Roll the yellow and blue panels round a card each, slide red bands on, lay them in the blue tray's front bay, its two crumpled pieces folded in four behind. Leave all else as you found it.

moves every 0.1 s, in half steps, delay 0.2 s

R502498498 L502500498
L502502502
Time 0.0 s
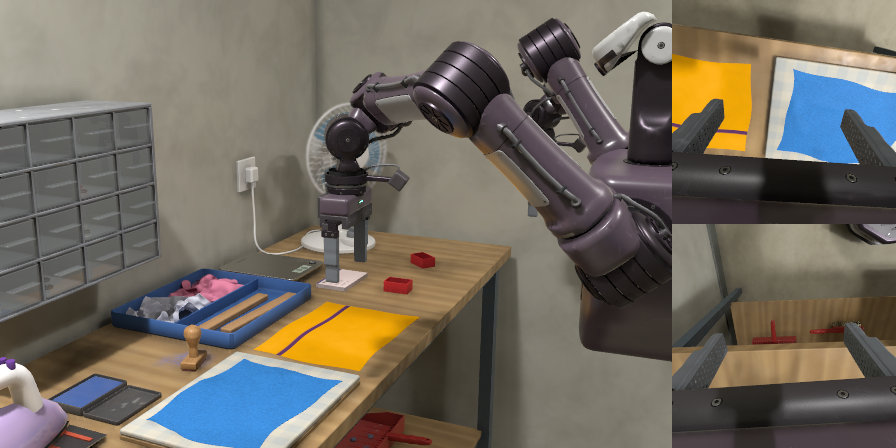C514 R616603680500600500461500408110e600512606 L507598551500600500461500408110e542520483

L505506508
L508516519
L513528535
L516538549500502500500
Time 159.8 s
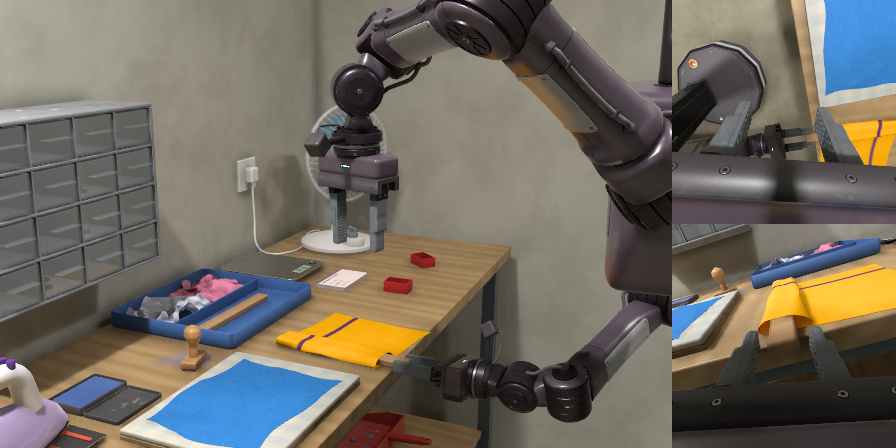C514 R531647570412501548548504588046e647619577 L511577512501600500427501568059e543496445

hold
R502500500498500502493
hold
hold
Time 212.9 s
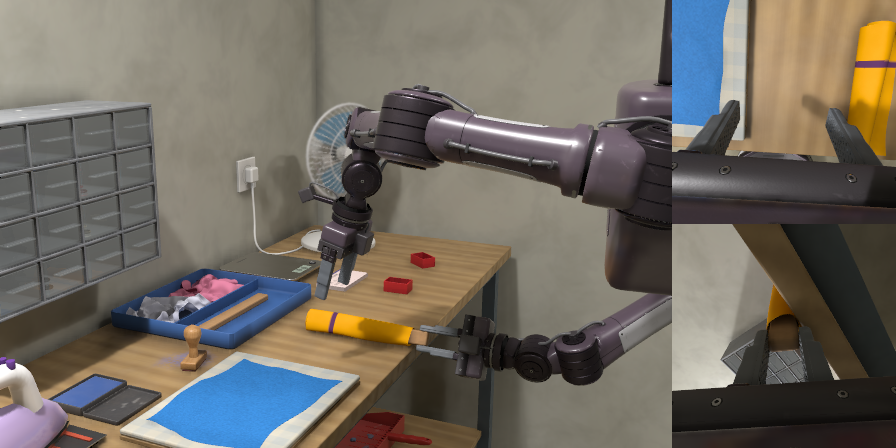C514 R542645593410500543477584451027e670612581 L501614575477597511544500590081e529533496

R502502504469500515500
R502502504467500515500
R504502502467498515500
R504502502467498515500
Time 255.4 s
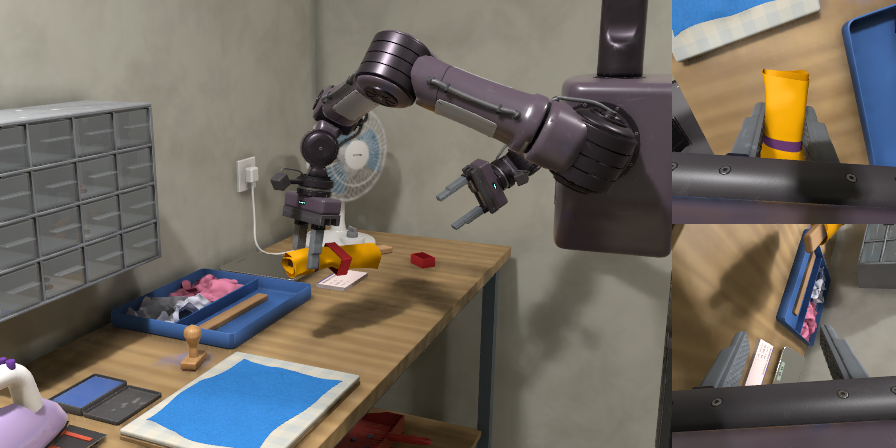C514 R562599658418550472453413484066e680596653 L486607589488599488430500572032e526515534

L464484475500470500500
L464486475500470500500
L466486477500472500500e504504520
L477488484500480500500e506500520
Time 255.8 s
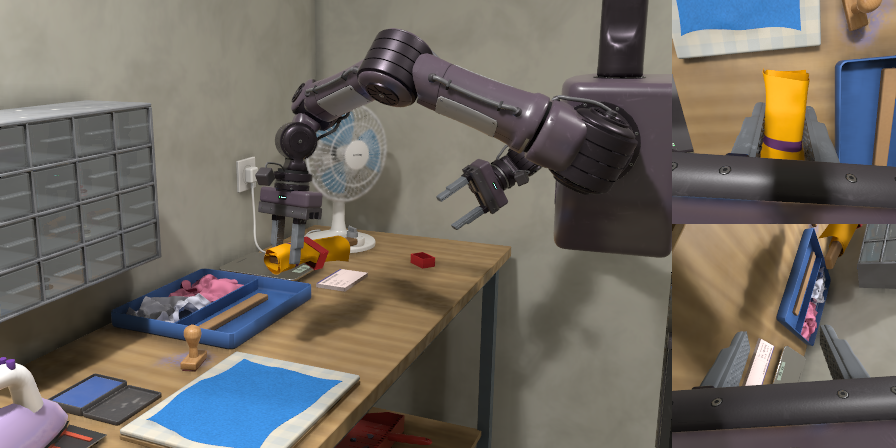C514 R562599658418550472453413484066e680597653 L477604585491598485416500554031e526516536

L485490489500488502500e505498516
L493496493500494502500
hold
hold
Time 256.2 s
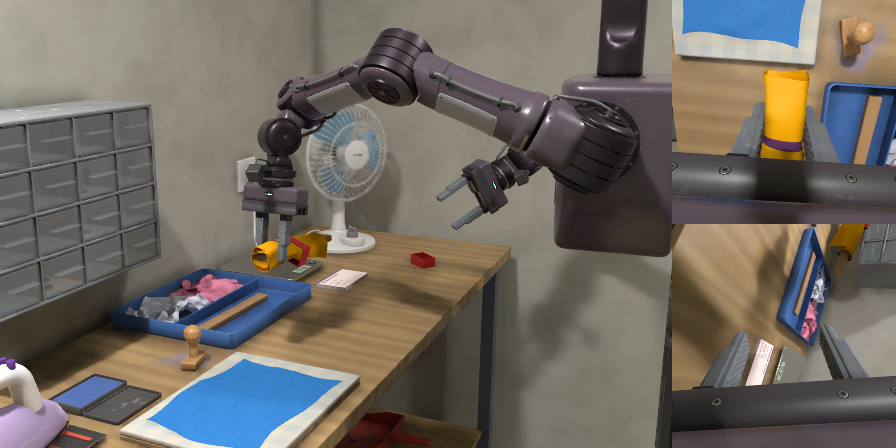C514 R562599658418550472453413484066e680596653 L473602582492598484410500544031e527516538

hold
hold
hold
B501499500
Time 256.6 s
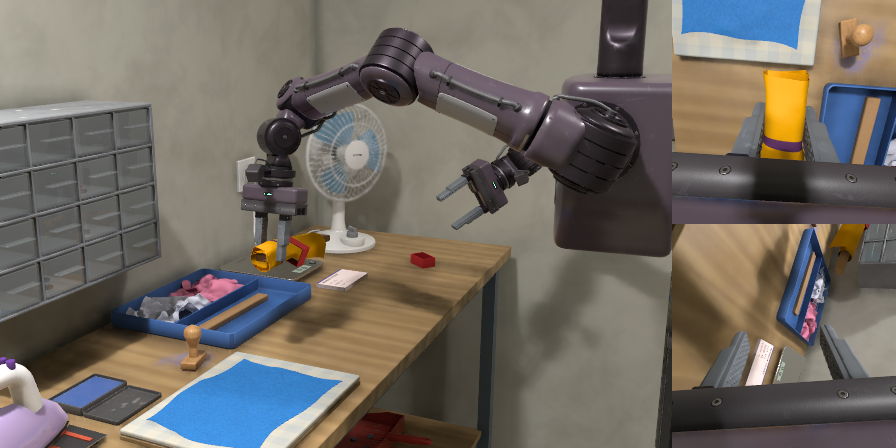C514 R562599658418550472453413484066e680596653 L473602582492598484410500544031e527516538

B502498500
B504497500
B505497500
B506496499
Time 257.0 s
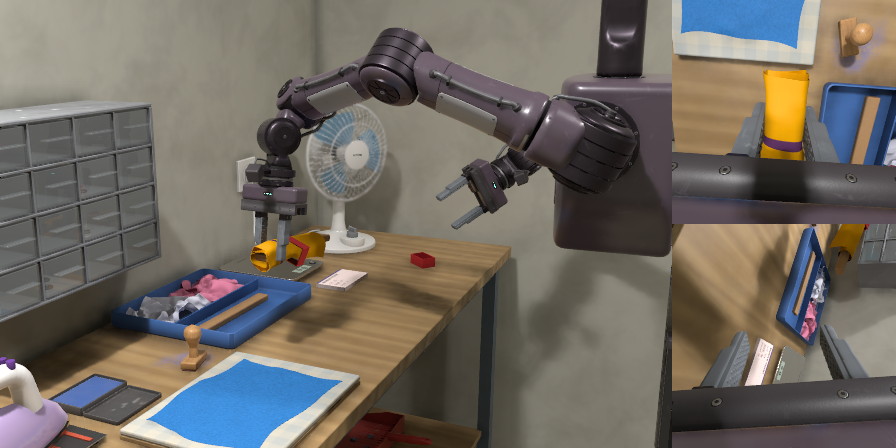C514 R561599659418550472453413484066e680596654 L473602583492598484410500544031e526516539

B507496499
B508495500
B508495500
B508494500
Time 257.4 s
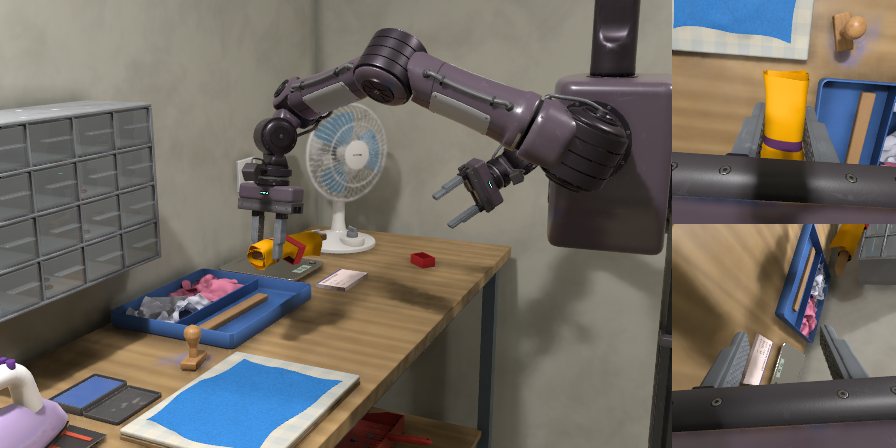C514 R559599662418550472453413484066e678596657 L470602586492598484410500544031e524516542

B508494499
B508494499
B508495499
B508495500
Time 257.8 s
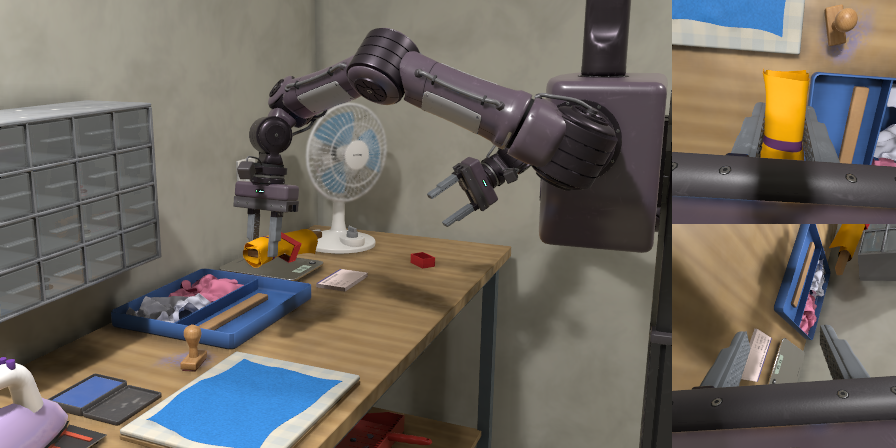C514 R557599666418550472453413484066e676596660 L468602591492598484410500544031e522516546

B507495500
B506496500
B506497500
B505497500
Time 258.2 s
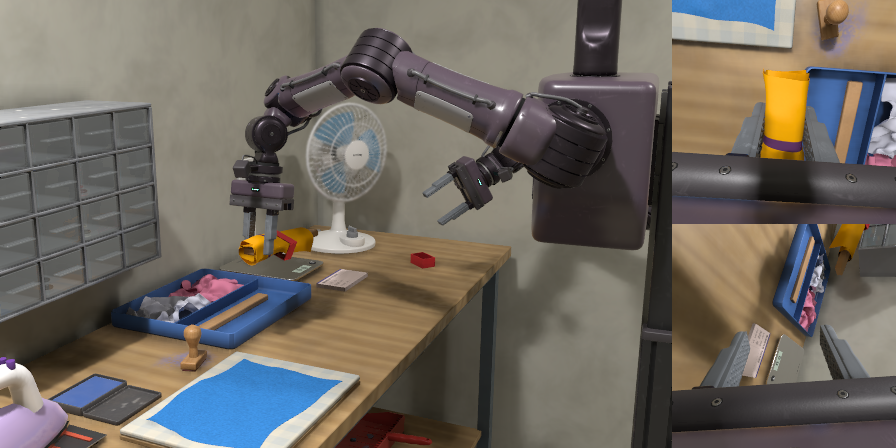C514 R555599669418550472452413484066e674596663 L466602594492598484410500544031e519516549

B503497500
B502498500
hold
hold
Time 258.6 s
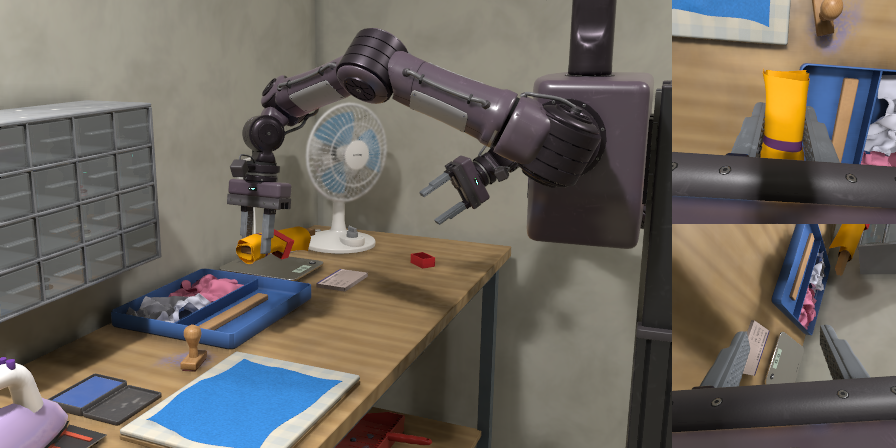C514 R554599671418550472452413484066e673596665 L465602595492598484410500544031e518516551

B501499499
B503498499
B505497500
B506496500
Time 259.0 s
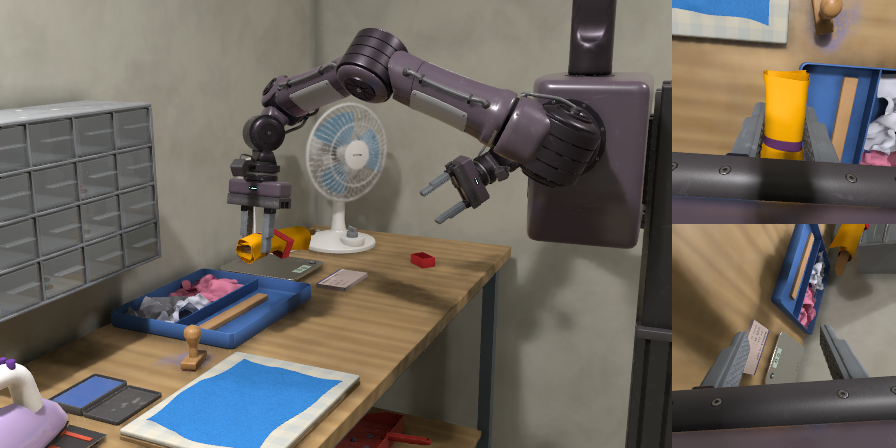C514 R554599671418550473453413484066e672596665 L465602596492598484410499545031e518516552

B506496500
B507495500
B508495500
B508495499
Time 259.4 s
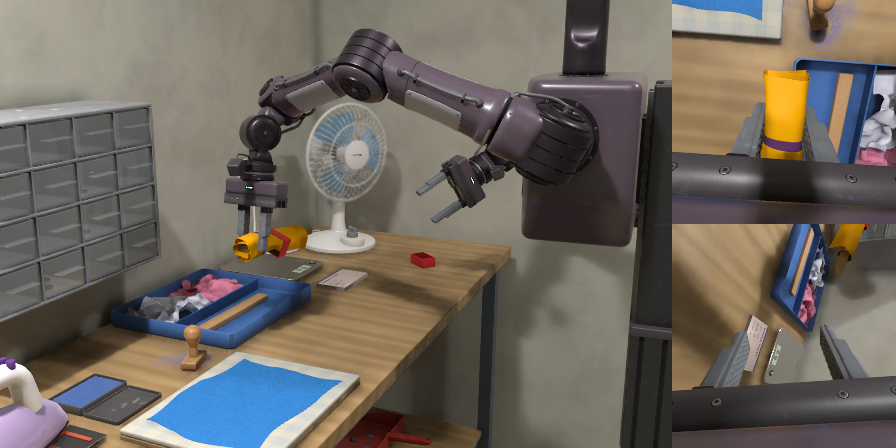C514 R552599674418550473452413484066e670596668 L463602599492598484410500545031e516516555

B508495499
B508494499
B508494500
B508495500
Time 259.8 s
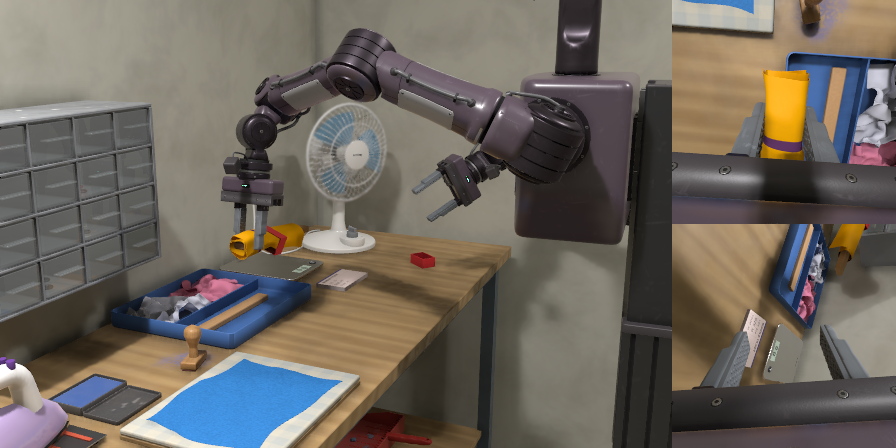C514 R550599678418550473452413484066e668596672 L460602603492598484411500545031e514516558

B508495500
B507496499
B505496500
B504497500
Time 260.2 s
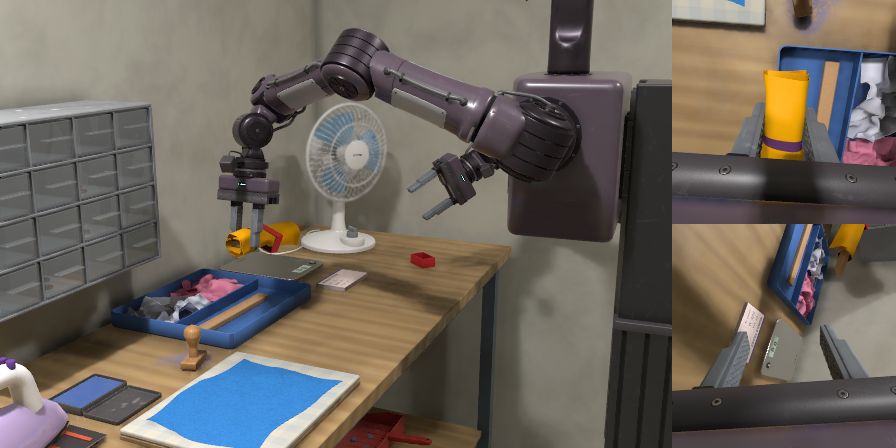C514 R547599681418550473452413484066e666596675 L458602606492598484411500545031e511516562

B503498500
hold
hold
B502499500
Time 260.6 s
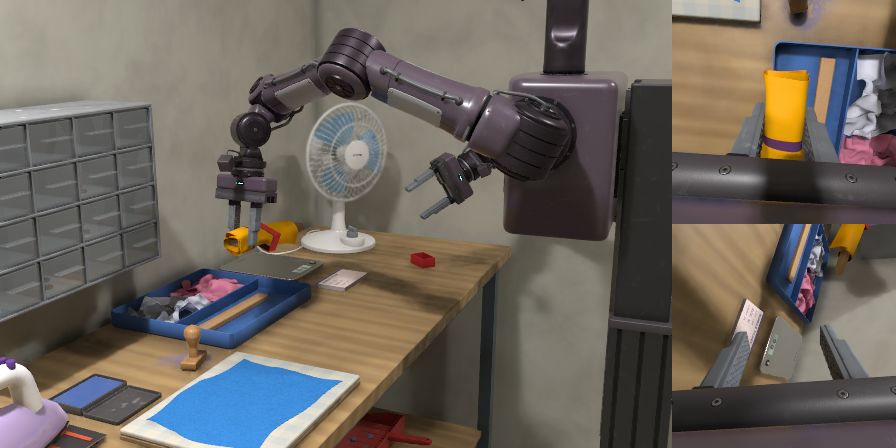C514 R547599683418550473452413484066e665596676 L457602608492598484411500545031e511516563

B504497500
B505496500
B506495499
B508495499
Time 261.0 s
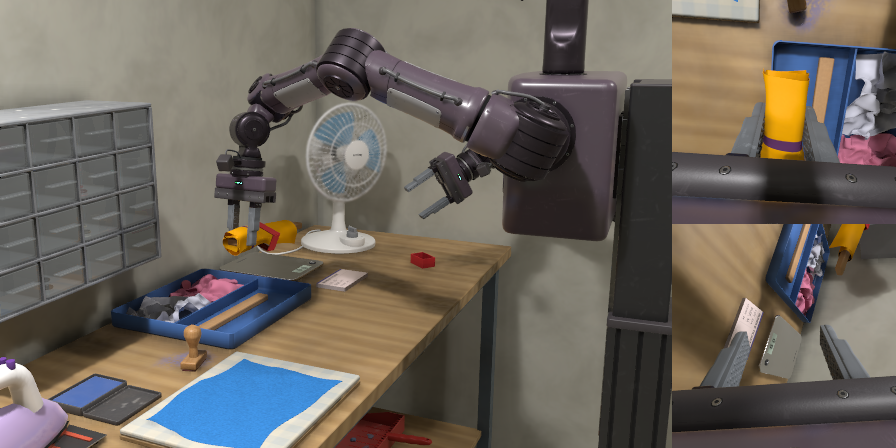C514 R546599684418550473452413484066e664596678 L456602609492598484411500545031e510516565

B508495500
B507496500
B505496500
B504497500
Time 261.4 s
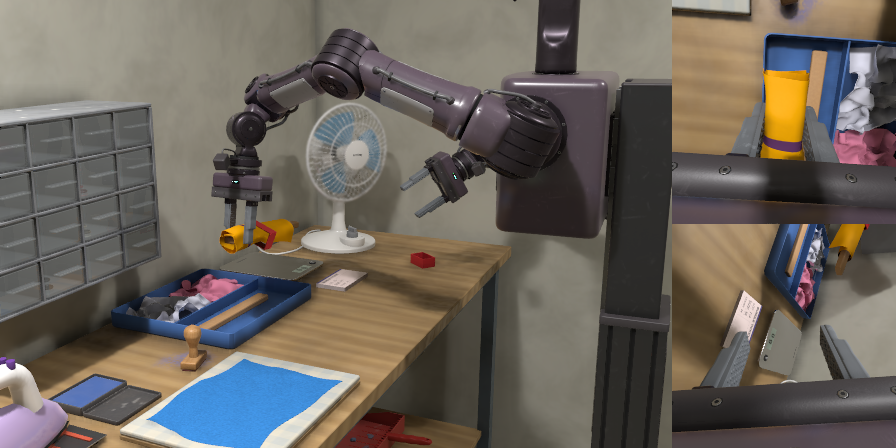C514 R544599687418550473452413485066e662596681 L454602613492598484411500545031e507516568

hold
hold
hold
hold
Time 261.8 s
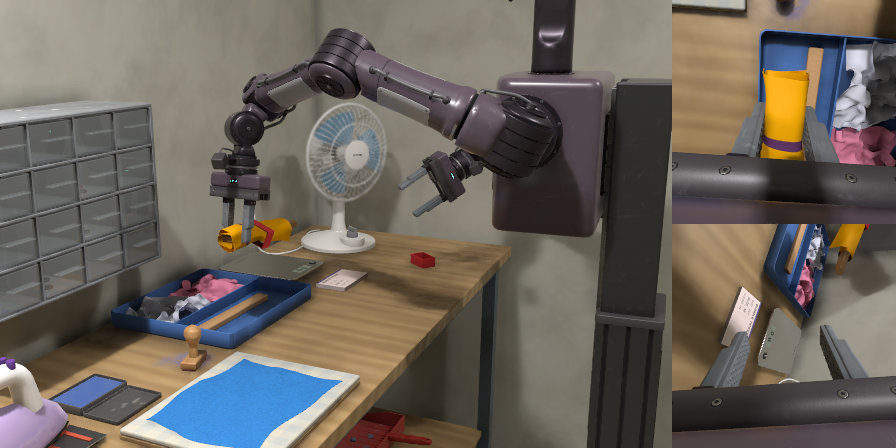C514 R543599689418550473452413485066e662596682 L454602614492598484411500545031e507516569

hold
hold
hold
hold
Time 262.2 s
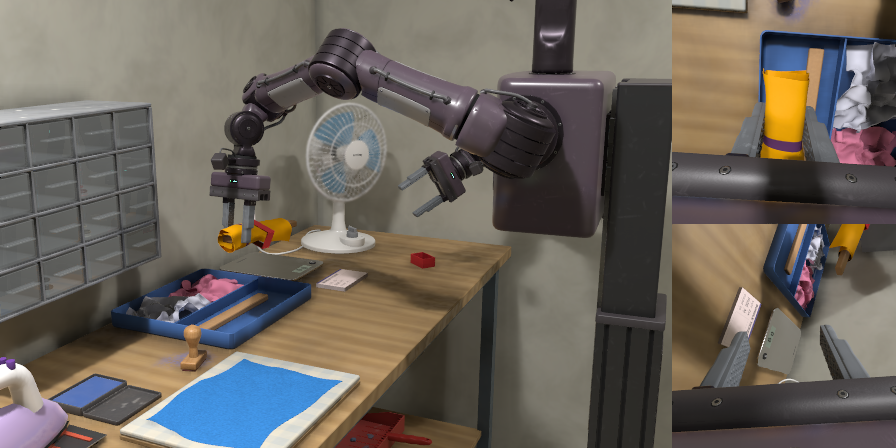C514 R543599688418550473452413484066e662596682 L454602614492598484411500545031e507516569

hold
R502504496e498506504 L502504496e500510504
R502518496e498520504 L502518496e500524504
R502534498e496534504 L502534498e501538506
R502546498e498542500 L502546498e499548506
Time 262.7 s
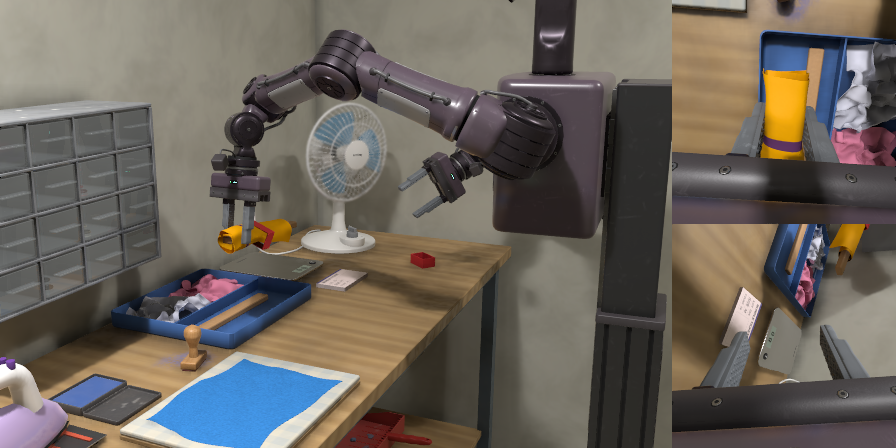C514 R543601688418550473452413484066e662598682 L454604614492598484411500545031e507518569

R500550498e500544498 L502550498e498550504
R502544498e498542502 L502544496e498546504
R502538498e498540504 L502540496e500544504
R502538498e496540504 L502538496e500544504
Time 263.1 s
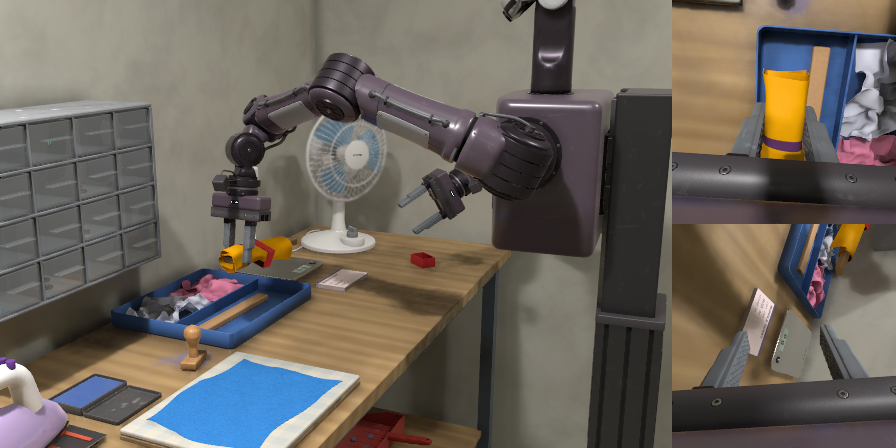C514 R543612688418550473452413485066e662608681 L454615614492598484411500545032e506527569

R502538496e497540506 L502538498e501544506
R502538498e497542506 L502540498e501546506
R502534498e497542508 L502536498e500544504
R500524498e495536512 L502524498e502536504
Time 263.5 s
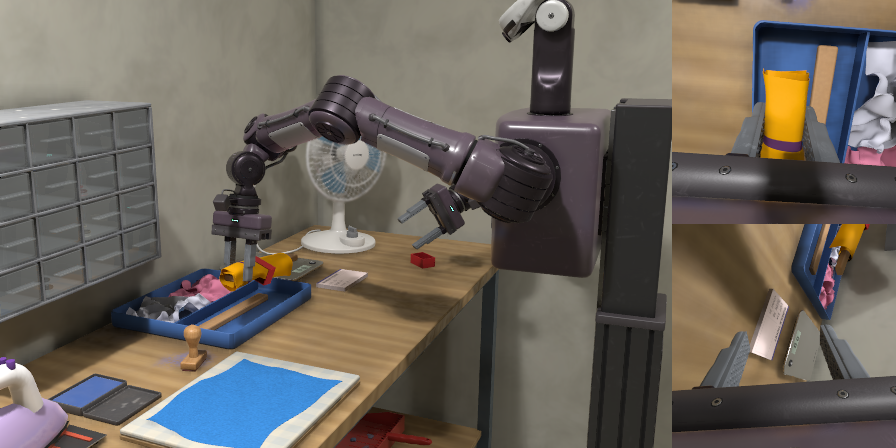C514 R543621688418550473452413484066e662617681 L454624614492598484411500545032e507537569

hold
hold
L502498496
hold
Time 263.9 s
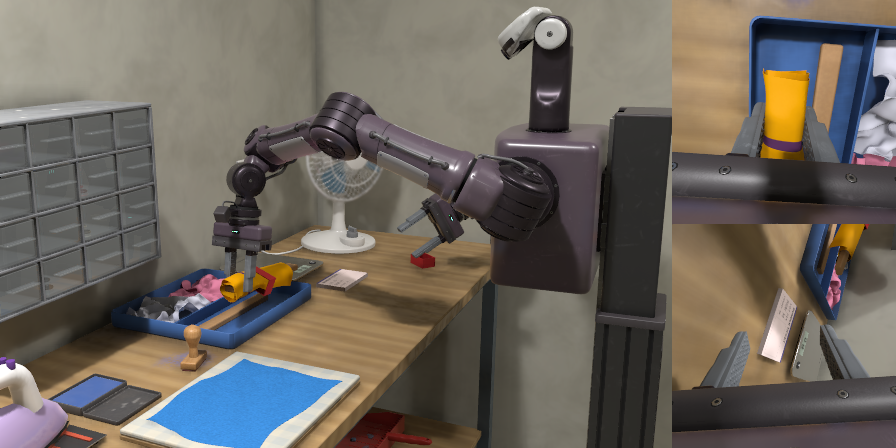C514 R543624688418550473453413484066e662621682 L454627614492598484411500545032e507541569

hold
R502500498
hold
L502500498
L502504498
L500508496
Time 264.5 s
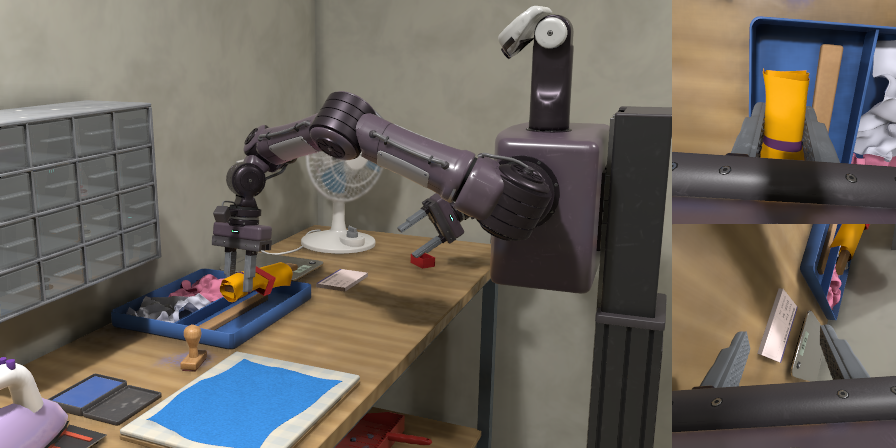C514 R543624688418550473452413485066e662621682 L454627614492598484411500545032e507541569

L500510496
L500512496
L500512496
L500510496
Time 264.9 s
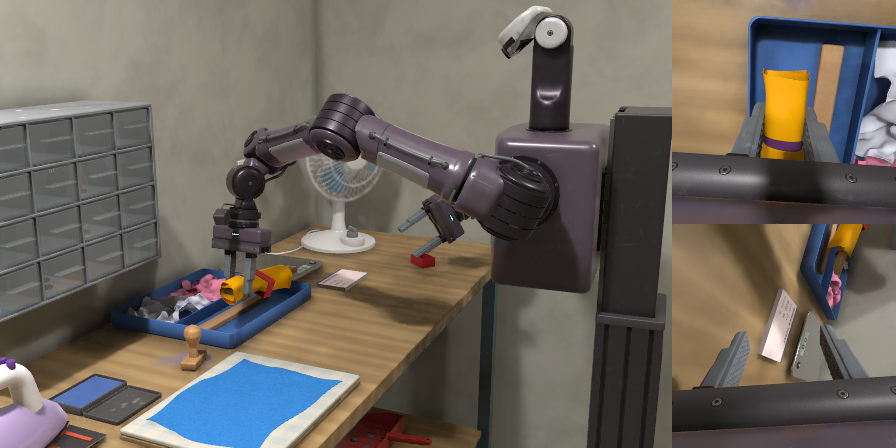C514 R543624688418550473452413485066e662621682 L453629614492598484411500545032e506542569

L500510498
L500510498
L500510498
L500508496
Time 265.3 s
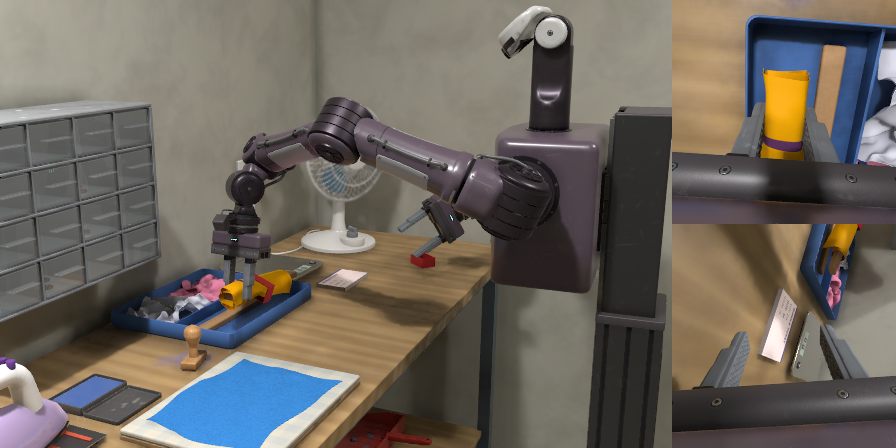C514 R543624688418550473452413484066e662621682 L453632613492598484411500545032e506544569

L500510496
L500510496502498500500
L500510496
L500510496
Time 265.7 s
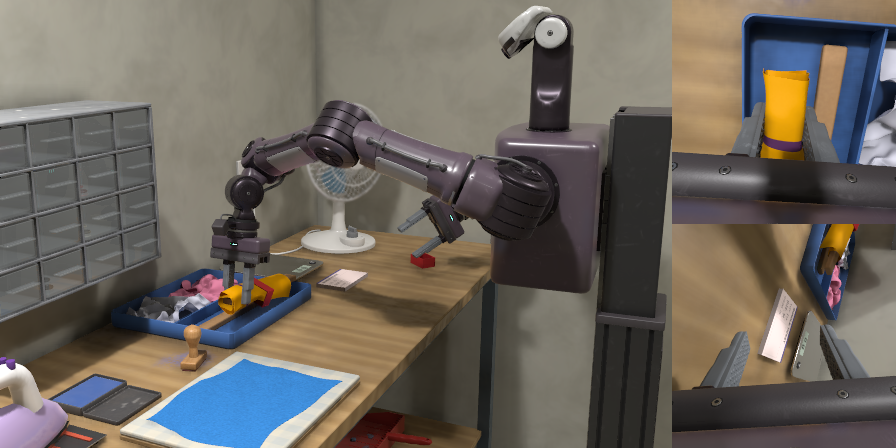C514 R543624688418550473452413484066e662621682 L452634613492598484411500545032e505545569

L500510498500500500500
L500510498
L502510498
L500510496
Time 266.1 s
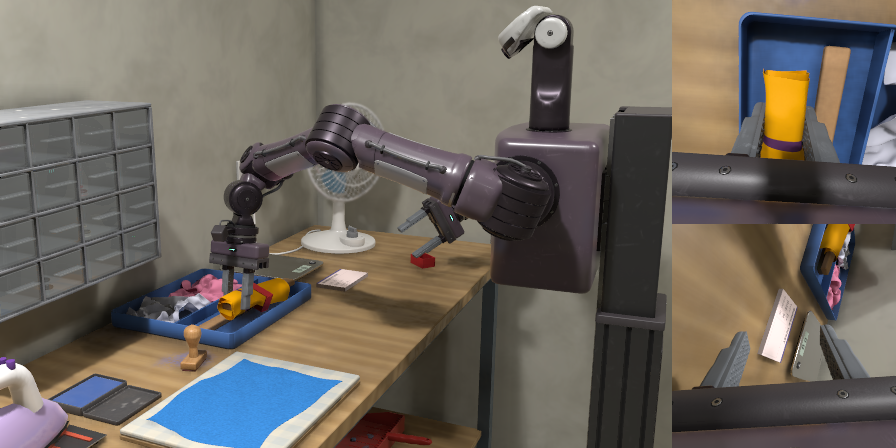C514 R543624688418550473452413484066e662621682 L452637613492598485410500544032e505546570

L500510496
L500510496
L500508498
L500508498
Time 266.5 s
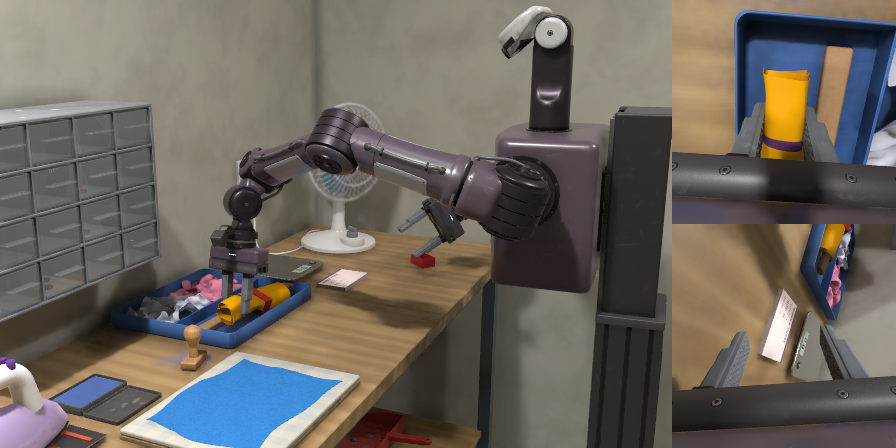C514 R543624688418550473452413484066e662621682 L452639613492598485410500544032e504548570

L502510496
L502510496
L502510496
L502510498
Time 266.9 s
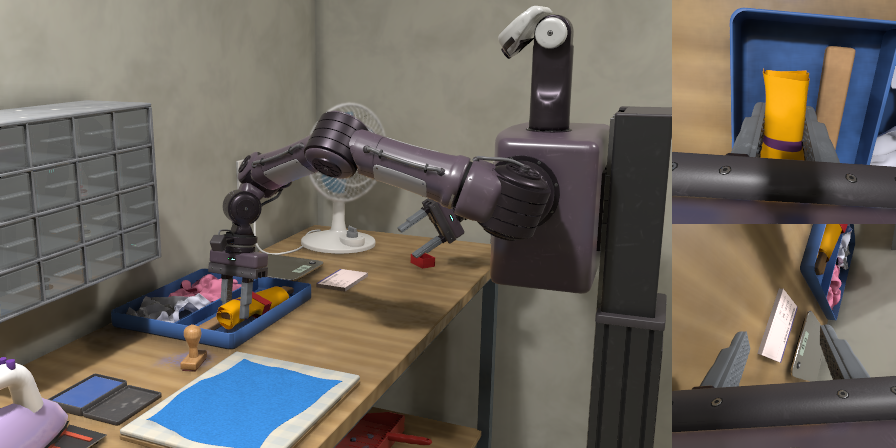C514 R543624688418550473452413485066e662621682 L452642613492598485410500544031e504549570

L504510498
L504508496
L504510496
L504510496
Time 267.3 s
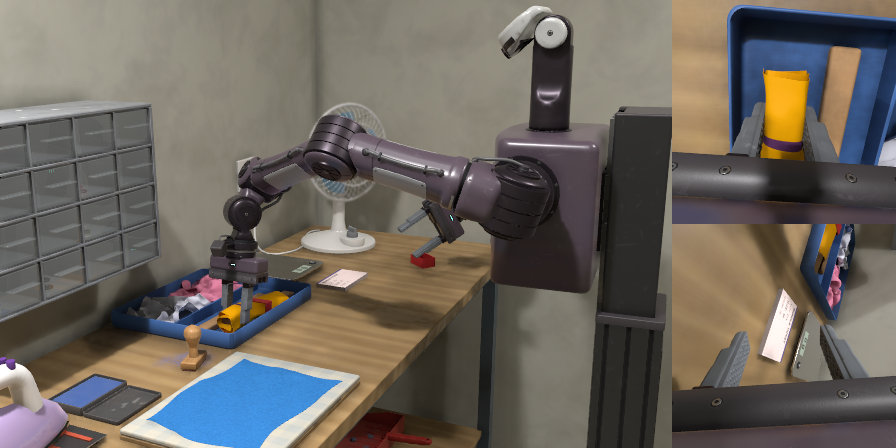C514 R543624688418550473452413485066e662621682 L452644613492598485410500544031e504550570

L506510496
L505510494
L505508494
L504506496
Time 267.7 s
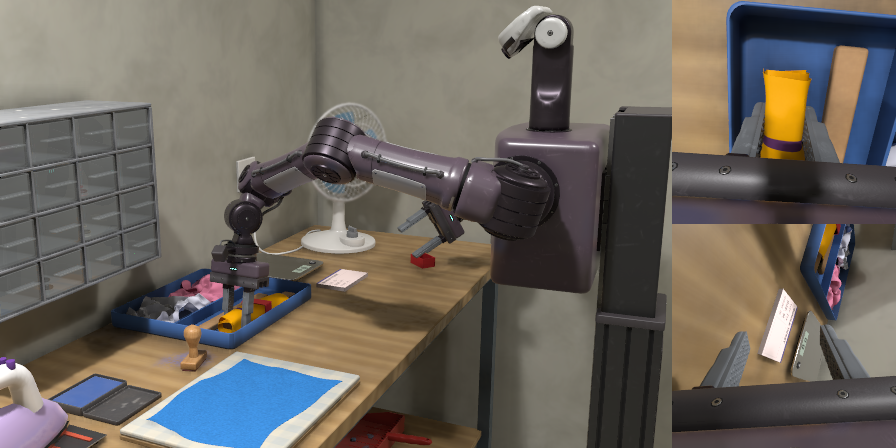C514 R543624688418550473452413484066e662621682 L452646613492599485410500544031e503552569

hold
hold
hold
hold
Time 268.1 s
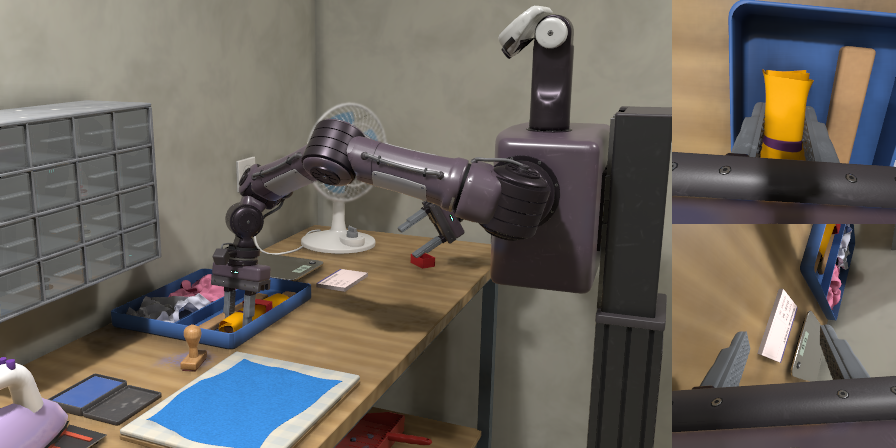C514 R543624688418550473452413484066e662621682 L453647612492599485410500544031e503552568

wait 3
L502500498498500500516
hold
hold
L502500496
hold
hold
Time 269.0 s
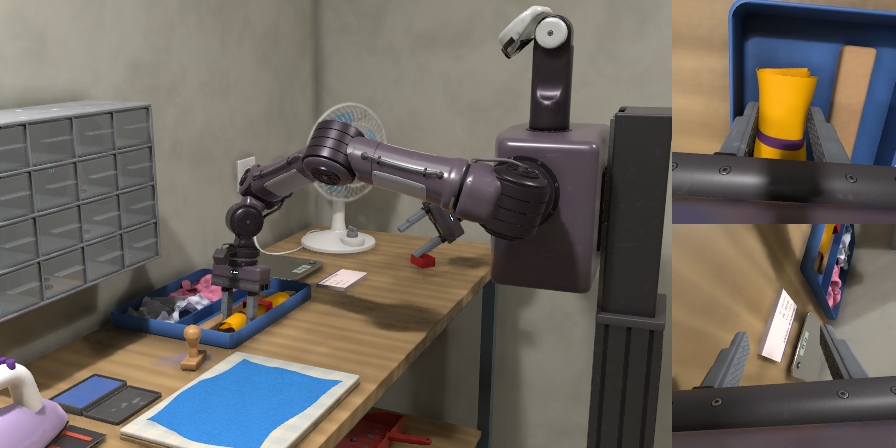C514 R543624688418550473452413485066e662621682 L453648612492598484410500544047e503552569

hold
L502498498
L502492498
L502482498
L502466498
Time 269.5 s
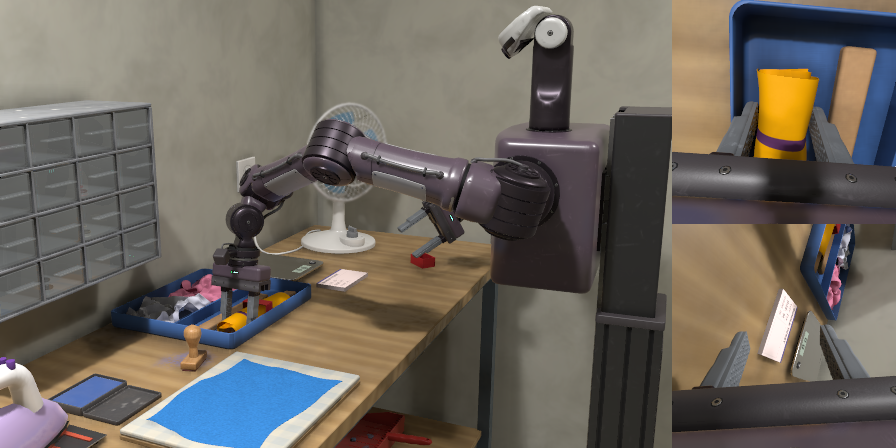C514 R543624688418550473452413484066e662621682 L453647612492598484410500544047e503552569

L502454498502500500500
L498452502
L493458509504500500495
L482470524510500499500
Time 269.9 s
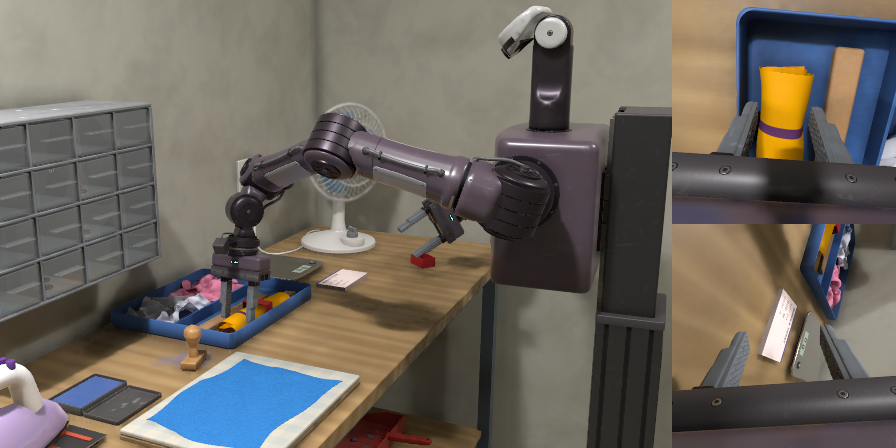C514 R543624688418550473452413484066e662621682 L453639612492599485410500544047e504547568

L473484534516502497500
L469492539518502496500
L471492539518502496496
L478494528514502499500
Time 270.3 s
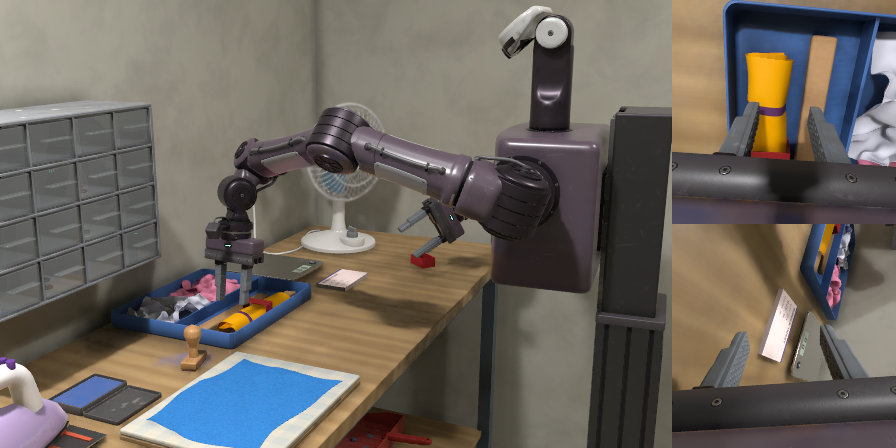C514 R543624688418550473452413485066e662621682 L448634619494600493411497545042e505549572

L487496517510502499500
L497498506
hold
hold
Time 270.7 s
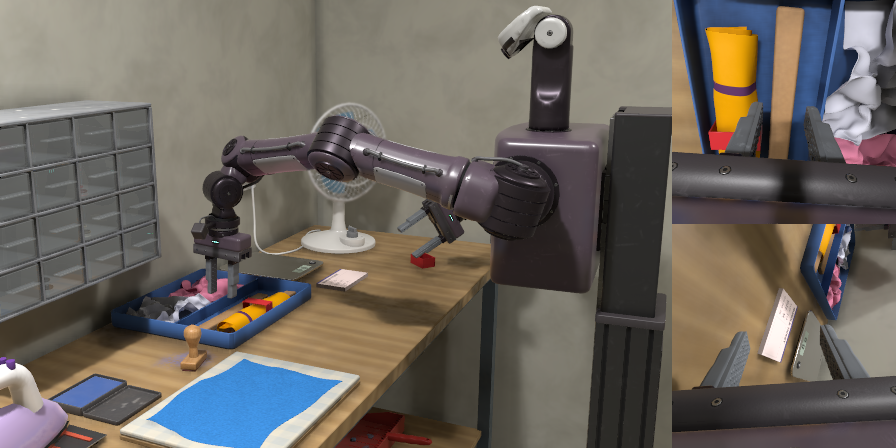C514 R543624688418550473452413484066e662621682 L443633625496600502411495546038e506552576

hold
L502498496
L502500496
L502504496
L502508496
L501510494
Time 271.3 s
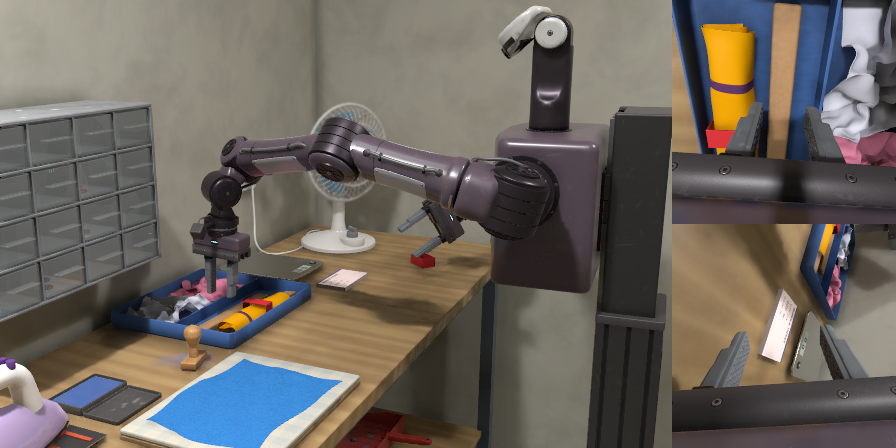C514 R543624688418550473452413485066e662621682 L443634625495600502411495546038e505552576

L501510494
L502510496
L504510496
L504512496
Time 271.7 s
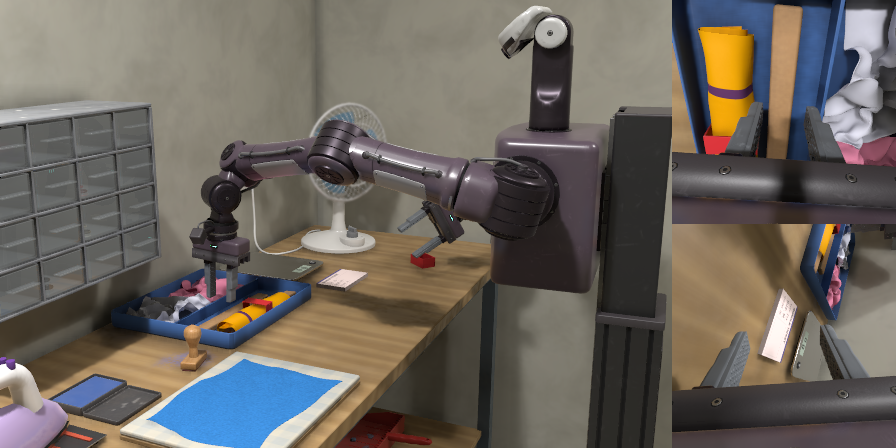C514 R543624688418550473452413484066e662621682 L443636624495600502411495546038e505553576

L504510496
L502510496
L502510496
L502510496
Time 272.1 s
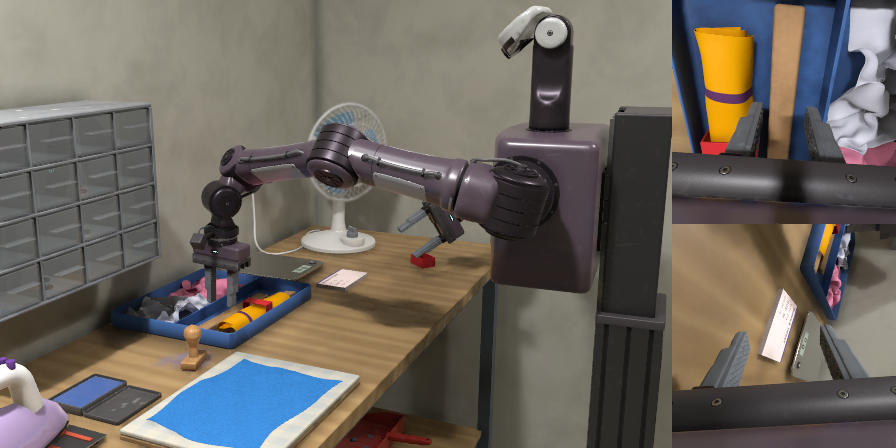C514 R543624688418550473452413484066e662621682 L443639624495600502411495546038e505555575

L501510494
L502510496
L504510496
L504510496
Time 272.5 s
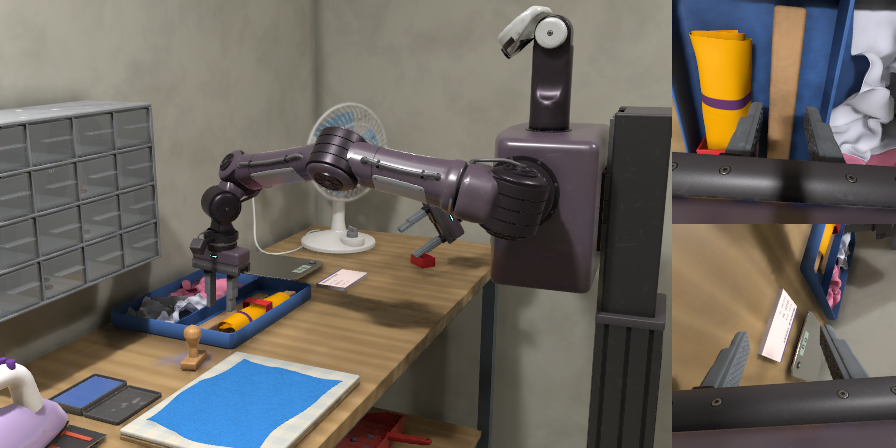C514 R543624688418550473452413484066e662621682 L443641624495600502411495546038e504556575

L502510496
L502510498
L502510498
L504510496
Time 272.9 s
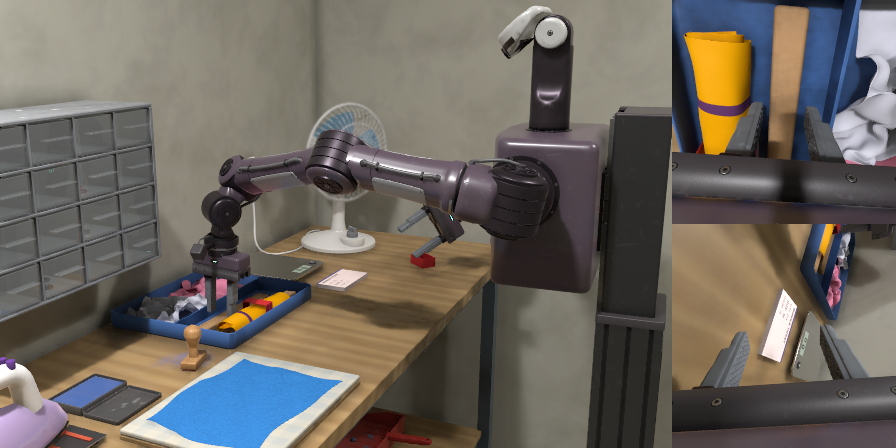C514 R543624688418550473452413484066e662621682 L443644624495600502411495546038e504557575

L504510496
L502510496
L502510496
L502510498
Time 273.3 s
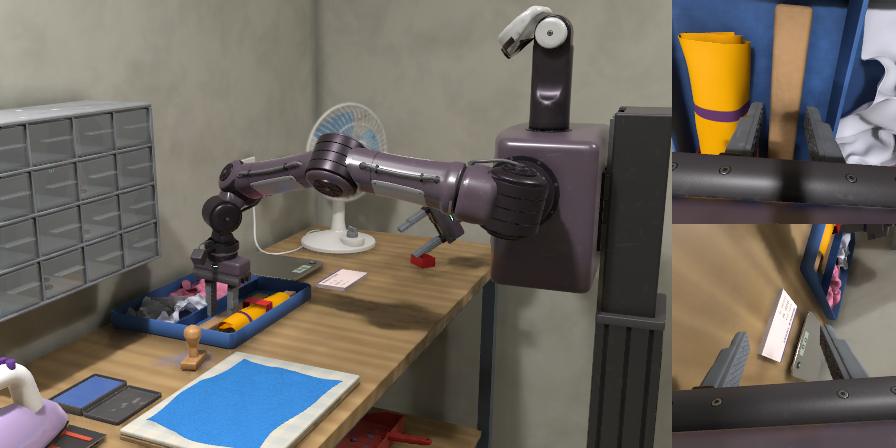C514 R543624688418550473452413484066e662621682 L443646624495600502411495546038e504559575

L502506498
hold
hold
L504500496500500500494
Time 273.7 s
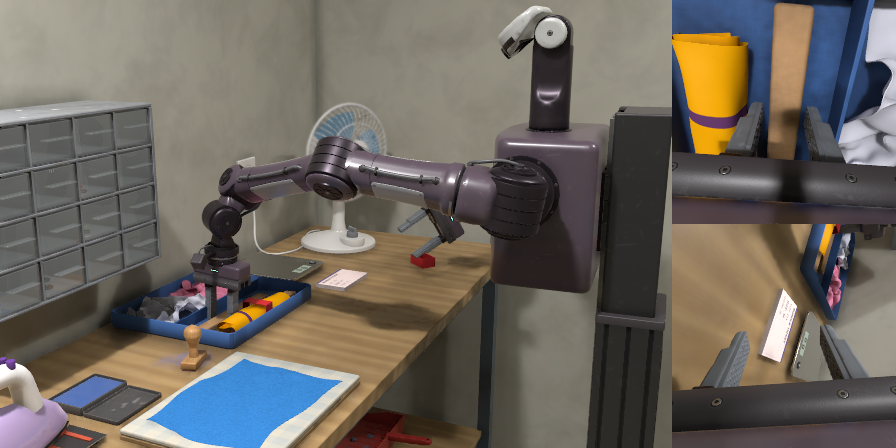C514 R543624688418550473452413484066e662621682 L443648624495600502411495546038e504560575

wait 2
L502498498
L502498498500500500494
hold
L504500496500500500494
hold
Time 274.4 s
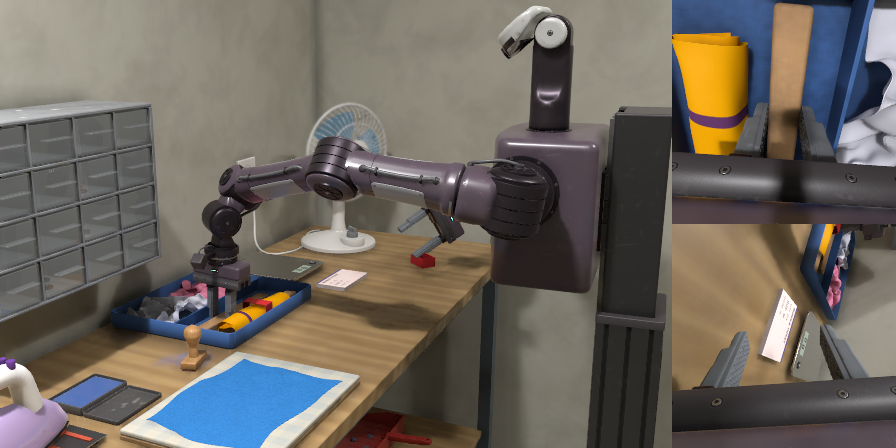C514 R543624688418550473452413485066e662621682 L443648624496600502411495546029e504560576

hold
hold
L502500498500500502494
L502498498
L502490496500500500500
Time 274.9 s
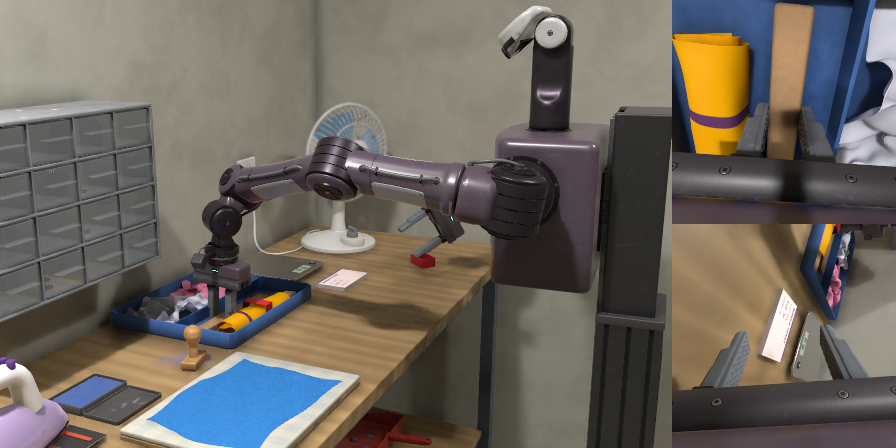C514 R543624688418550473452413485066e662621682 L443648624495600502411495546027e504560575

L502476496
L502454498
L504438498
L510438495500504500500
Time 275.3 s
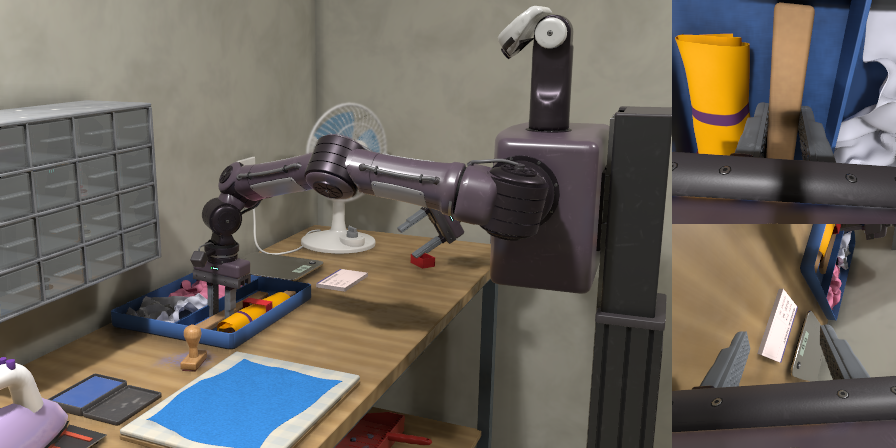C514 R543624688418550473452413485066e662621682 L443644624495600502411495546027e504557575

L519446490500512500500
L531462487500520500500
L541476487500528498500
L547482486500532498500
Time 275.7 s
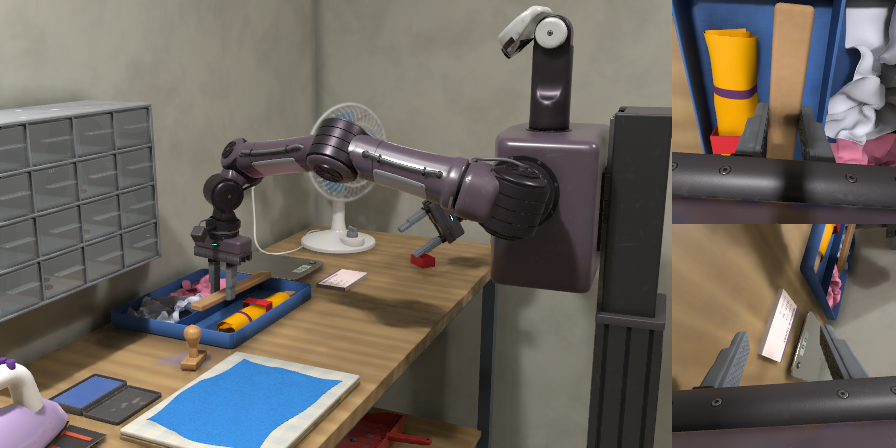C514 R543624688418550473452413485066e662621682 L445632623495600502414494551027e504548570

L547482486502534500500
L547484486502534500500
L547486488500534500500
L546492494500534500500
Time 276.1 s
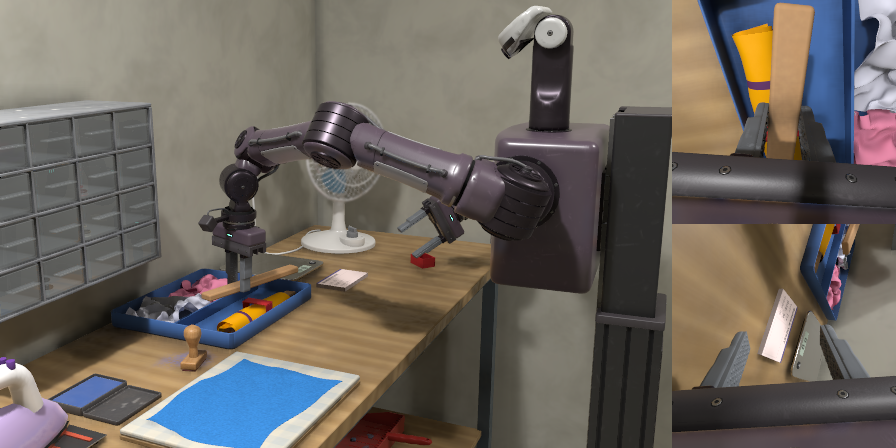C514 R543624688418550473452413485066e662621682 L455628621496600504429494570027e504542559

L544496500500532498500
L545500504500532498500
L543500506500532500500
L543500506500534500500
